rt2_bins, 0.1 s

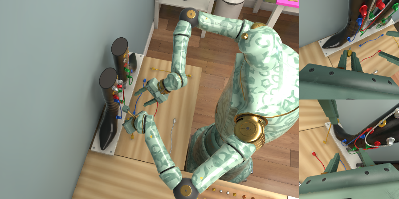R 517 77 233, 71 26 -66, 71 -30 64, 60. L 545 196 227, 45 -36 -82, -63 -78 0, 14. Base. Camera 348 730 1459, 9 -47 -88, -97 -22 2

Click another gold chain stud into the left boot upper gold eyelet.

0 122 124 119 102 117 158 117 127 128 137 128 128 130 254 128 128 128
